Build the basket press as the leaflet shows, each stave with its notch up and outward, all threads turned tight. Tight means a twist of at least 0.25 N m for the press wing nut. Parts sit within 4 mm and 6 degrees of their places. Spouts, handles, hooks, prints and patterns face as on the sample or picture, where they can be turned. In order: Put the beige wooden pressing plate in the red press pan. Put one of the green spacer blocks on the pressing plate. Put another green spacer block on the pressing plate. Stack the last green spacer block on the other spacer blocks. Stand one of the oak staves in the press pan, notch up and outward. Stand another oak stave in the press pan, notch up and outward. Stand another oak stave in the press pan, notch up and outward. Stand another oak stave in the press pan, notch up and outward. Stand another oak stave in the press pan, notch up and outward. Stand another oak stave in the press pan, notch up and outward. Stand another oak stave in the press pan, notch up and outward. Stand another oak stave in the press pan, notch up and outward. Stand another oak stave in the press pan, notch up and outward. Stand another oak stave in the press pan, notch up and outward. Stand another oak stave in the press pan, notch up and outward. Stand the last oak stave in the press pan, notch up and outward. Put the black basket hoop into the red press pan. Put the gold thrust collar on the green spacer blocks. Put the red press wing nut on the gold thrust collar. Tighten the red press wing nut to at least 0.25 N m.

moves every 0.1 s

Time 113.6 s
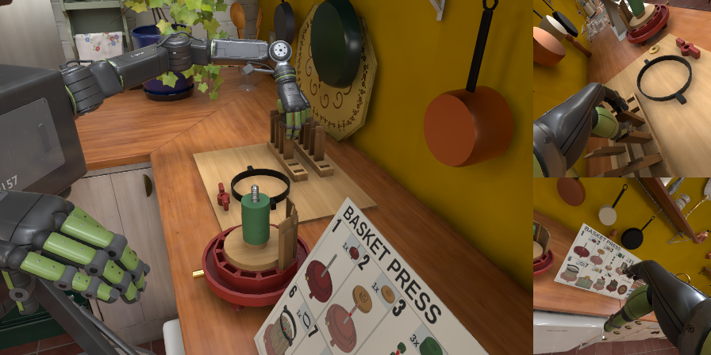C531 R454573320534594501594466502096t515488623i521606624m504606625r487607622l472604602e351566290 L513623515501600496467504594017t515470624i524437626m506438626r490460566l478461559e434572538

Lt500496500i500505500m500506499
Lt500496500i500505500m500506500
Lt500498500i500505500m500503500
Lt500501500i500506500m500500499
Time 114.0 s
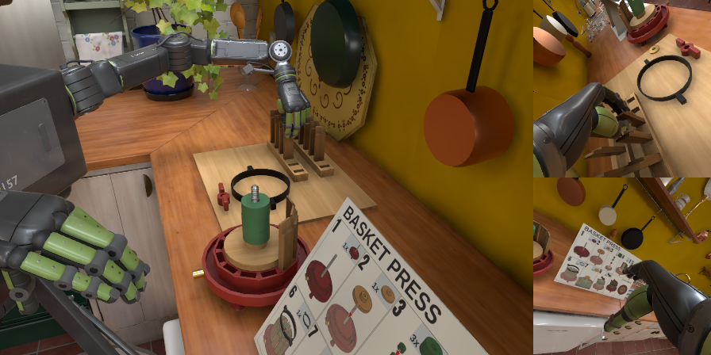C531 R454573320534594501594466502096t515488623i521606624m504606625r487607622l472604602e351566290 L513623515501600496467504594009t515467625i524443626m506443626r490460566l478461559e434572538

Lt500493498i499503499m500504498
Lt501484495i499505497m499507496r500500498l501500498
Lt502477492i498507496m499510496r500500497
Li498509496r500500497l501500497
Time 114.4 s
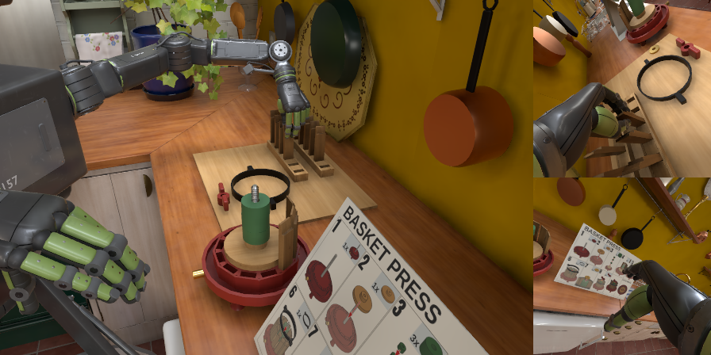C531 R454573320534594501594466502096t515488623i521606624m504606625r487607622l472604602e351566290 L513623515501600496467504594007t515466624i524444625m506444625r490460564l479461558e434572538

Lr500500497
Lt502480493m500510495r500500497l501500498
L499493499r500500497l500500498
L499485499r500500497l500500498
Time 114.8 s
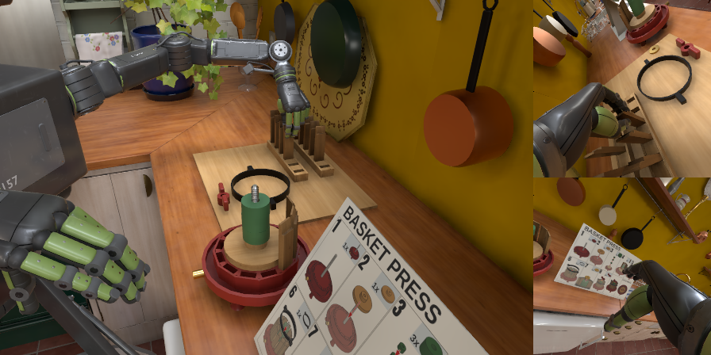C531 R454573320534594501594466502096t515488623i521606624m504606625r487607622l472604602e351566290 L513623515501600496467504594007t515466624i523444625m507444625r490460561l479461555e434572538

L498475494500498500500
L495469487500494500500r500499497l500499498
L493472479501486501500
L492481473502476503500
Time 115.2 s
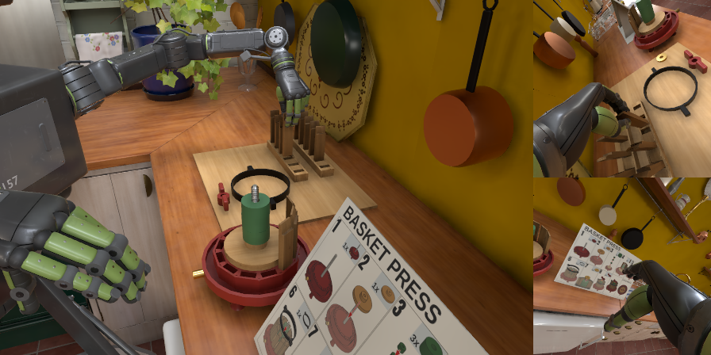C531 R454573320534594501594466502096t515488623i521606624m504606625r487607622l472604602e351566290 L512612510501600497457503590007t516466624i523444625m507444625r490459557l478460552e430571540

L491488470502470504500r500499499l500499499
L491492471502468504500
L492493471501468504500
L493494472500468504500r499498499l500499499
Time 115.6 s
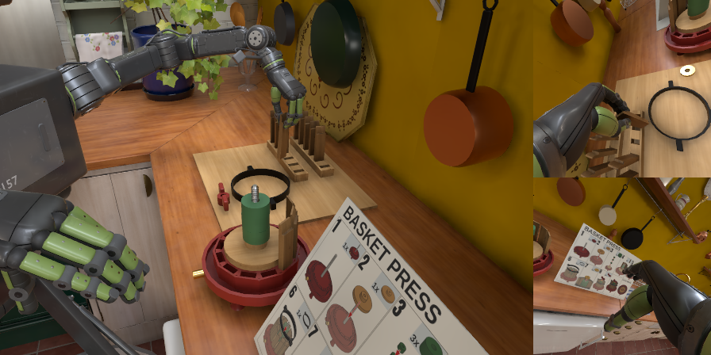C531 R454573320534594501594466502096t515488623i521606624m504606625r487607622l472604602e351566290 L509609498496600500422497562007t516466624i523444625m507444625r490459557l478459552e426572543

L492495472500468504500
L492495472500468504500e507487494
L492495472499469504500e512485491
L492494473499468505500e516482487
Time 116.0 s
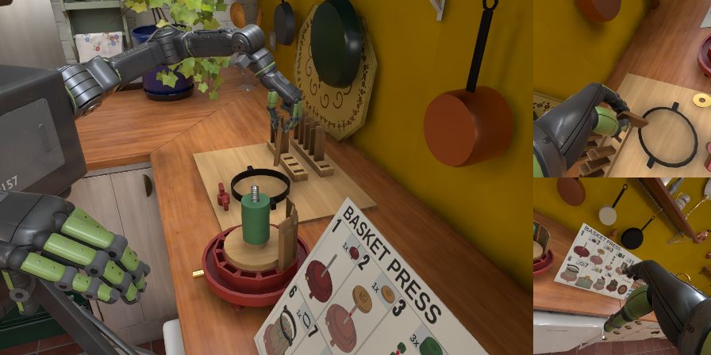C531 R454574320534594501594466502096t515488623i521606624m504606625r487607622l472604602e351567290 L507607486491600496403492521007t516465624i523444625m507444625r490457556l478458551e429568541

L491496473498468505500
L492495473498468504500
L492496473497468504500
L491496473497468504500
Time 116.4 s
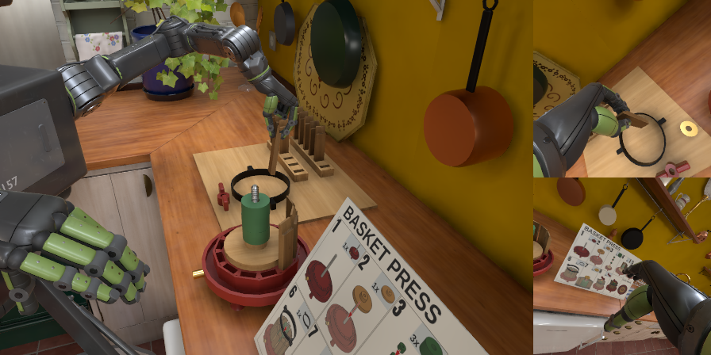C531 R454573320534594501594466502096t515488623i521606624m504606625r487607622l472604602e351567290 L504605475488599490403487480006t516465624i523444625m507444625r490457556l478458551e437560533

L491496473497468504500
L491495473496469503500e520478470
L491495473496469502500
L491496474496468502500
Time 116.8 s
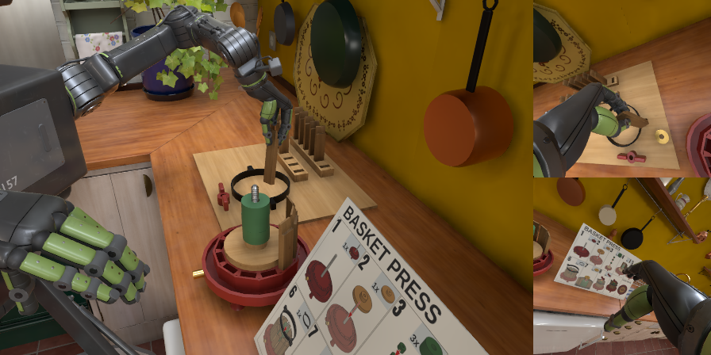C531 R454573320534594501594466502096t515488623i521606624m504606625r487607622l472604602e351566290 L501604461493597479426480435006t516465624i523444625m507444625r490457556l478458551e446552521

L490497474495468502500
L490496473495468501500
L490495470496469501500e513486464
L489496466496470501500e512486461
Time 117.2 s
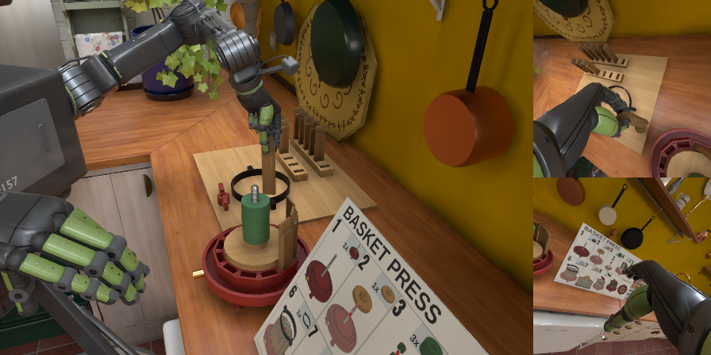C531 R454574320534594501594466502096t515488623i521606624m504606625r487607622l472604602e351567290 L498602449503596471464474410006t516465624i523444625m507444625r490457556l478458551e453546508

L488499463497478500500e511490462
L488503462498489500500
L491506469
L494508480499499500500
